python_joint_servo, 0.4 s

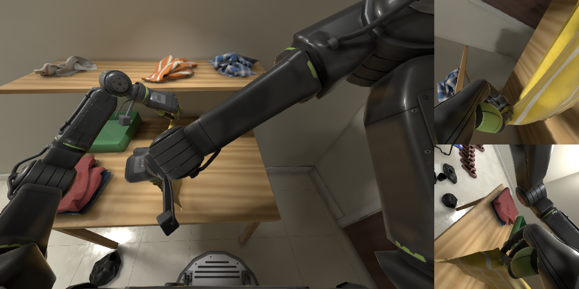R joints 127 -1 -107 118 -116 38 -140, 320 168 257, 47 2 -88, -5 100 -1, 0, tips 17 45 121, 21 59 125, 2 47 126, -13 47 122, -28 49 109. L joints 64 39 -40 88 80 -76 -61, 592 179 257, 50 2 -87, -5 100 -1, 0, tips 17 -45 122, 18 -59 127, 4 -53 125, -12 -48 122, -28 -51 109. Torso joints 393. Base. Head 0 46. Camera 104 2 603, 69 0 -72, 0 -100 0
right.servo_j([2.214, -0.016, -1.871, 2.062, -2.016, 0.662, -2.435])
right.gripper.move(0.000)
right.move_thumb(0.017, 0.045, 0.121)
right.move_index(0.021, 0.059, 0.125)
right.move_middle(0.002, 0.047, 0.126)
right.move_ring(-0.013, 0.047, 0.122)
right.move_little(-0.028, 0.049, 0.109)
left.servo_j([1.122, 0.673, -0.697, 1.538, 1.405, -1.326, -1.068])
left.gripper.move(0.000)
left.move_thumb(0.017, -0.045, 0.122)
left.move_index(0.018, -0.059, 0.127)
left.move_middle(0.004, -0.053, 0.125)
left.move_ring(-0.012, -0.048, 0.122)
left.move_little(-0.028, -0.051, 0.109)
torso.move(0.393)
base.move(0.000, 0.000, 0.000)
head.move(-0.001, 0.800)

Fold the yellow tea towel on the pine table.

right.servo_j([2.215, -0.017, -1.870, 2.064, -2.017, 0.665, -2.432])
right.move_thumb(0.018, 0.063, 0.112)
right.move_index(0.020, 0.044, 0.119)
right.move_middle(0.005, 0.039, 0.121)
right.move_little(-0.028, 0.050, 0.109)
left.servo_j([1.121, 0.674, -0.697, 1.537, 1.403, -1.324, -1.069])
left.move_thumb(0.019, -0.064, 0.112)
left.move_index(0.019, -0.040, 0.119)
left.move_middle(0.005, -0.047, 0.122)
left.move_ring(-0.012, -0.049, 0.122)
